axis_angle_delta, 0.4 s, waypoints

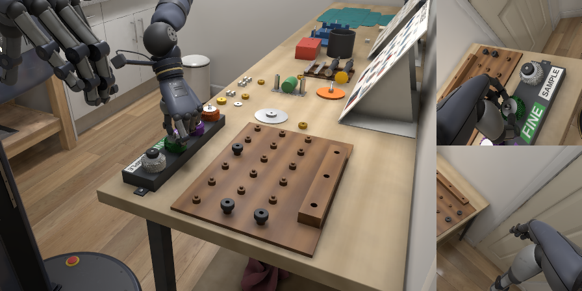R 439 -278 331, 0 0 -100, 100 0 0, 96, tips 15 -12 123, 21 106 124, 4 106 125, -13 107 122, -28 104 102. L 412 84 51, -8 4 -100, -73 68 8, 16, tips 17 -25 107, 18 -67 108, 7 -44 64, -10 -42 57, -22 -41 52. Base. Camera 703 -587 472, -24 83 -51, 96 27 -1

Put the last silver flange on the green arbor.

right position: 0.0 0.0 0.0
left position: 0.0 0.0 0.0; rotation: -0.07 -0.01 -1.00 0.5; gripper: 1.5; middle: 0.0 0.0 0.0; ring: 0.0 0.1 0.0; little: 0.0 0.0 0.1
base: 0.0 0.0 0.0
